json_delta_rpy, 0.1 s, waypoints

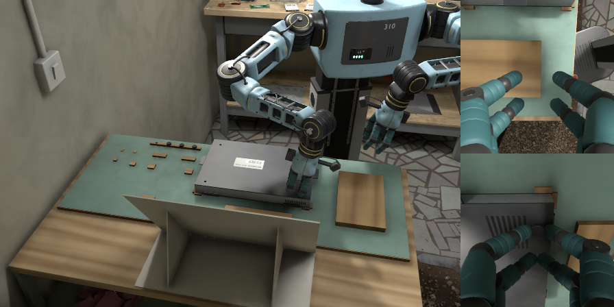R 469 -317 67, -7 -20 -98, 94 -34 0, 12, tips 18 -13 131, 19 15 130, -19 8 128, -19 -8 128. L 406 -81 152, -10 -25 -96, -94 34 1, 33, tips 18 25 131, 19 -24 131, -19 -24 131, -19 24 131. Base. Camera 1406 -591 925, -79 8 -60, 12 99 -3

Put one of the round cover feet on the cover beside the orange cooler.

{"right": {"position": {"x": 0.2, "y": -0.4, "z": 0.9}, "rotation": {"roll": 0.0, "pitch": -0.1, "yaw": 0.0}, "grip": 0.15, "thumb": {"thumb_x": 0.0, "thumb_y": -3.2, "thumb_z": 0.2}, "index": {"index_x": 0.0, "index_y": 3.3, "index_z": 0.2}, "middle": {"middle_x": 0.0, "middle_y": 3.0, "middle_z": 0.0}, "ring": {"ring_x": 0.0, "ring_y": -3.0, "ring_z": 0.0}}, "left": {"position": {"x": 0.2, "y": 0.0, "z": -0.7}, "thumb": {"thumb_x": 0.0, "thumb_y": 0.3, "thumb_z": 0.6}, "index": {"index_x": 0.0, "index_y": -0.1, "index_z": 0.0}, "middle": {"middle_x": 0.0, "middle_y": -0.5, "middle_z": -0.4}, "ring": {"ring_x": 0.0, "ring_y": -0.6, "ring_z": 0.0}}, "base": {"forward": 0.4, "left": 0.7, "turn_left": 0.0}}
